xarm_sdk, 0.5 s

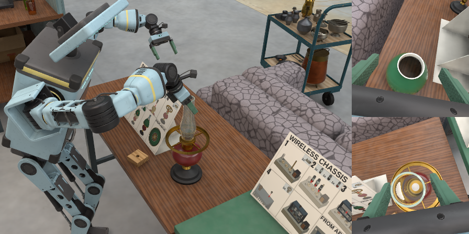R 578 -79 370, 44 28 -85, 54 -84 0, 70. L 403 593 240, 50 -56 -66, -75 -66 -1, 110. Base. Camera 648 -1367 1257, -8 80 -59, 99 11 1
right.set_servo_cartesian([578.3, -79.1, 369.9, 179.9, -31.7, 32.7])
right.set_gripper_position(539)
left.set_servo_cartesian([402.8, 592.5, 239.8, -179.5, -48.4, -48.7])
left.set_gripper_position(847)
base.move(0.0, 0.0, 0.0)

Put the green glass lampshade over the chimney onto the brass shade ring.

right.set_servo_cartesian([517.0, -136.5, 374.1, 179.5, -31.6, 22.2])
left.set_servo_cartesian([397.2, 590.6, 172.2, -179.4, -46.1, -57.3])
